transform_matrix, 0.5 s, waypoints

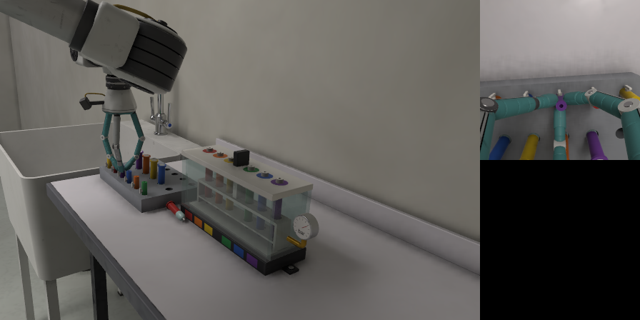R 505 -74 62, 0 0 -100, 75 66 0, 7, tips 0 -9 198, 10 6 199, -9 5 198. Base. Camera -109 -895 411, 77 56 -30, 60 -80 5
matrix: -0.659 0.753 0.002 0.505 0.753 0.659 -0.003 -0.074 -0.003 0.000 -1.000 0.062; gripper: 0.007; thumb: 0.000 -0.009 0.198; index: 0.010 0.006 0.199; middle: -0.009 0.005 0.198
base: 0.000 0.000 0.000

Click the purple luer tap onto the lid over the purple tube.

matrix: -0.658 0.753 0.002 0.503 0.753 0.658 -0.003 -0.105 -0.004 -0.001 -1.000 0.130; gripper: 0.000; thumb: 0.000 0.003 0.194; index: -0.008 -0.005 0.192; middle: 0.008 -0.004 0.191
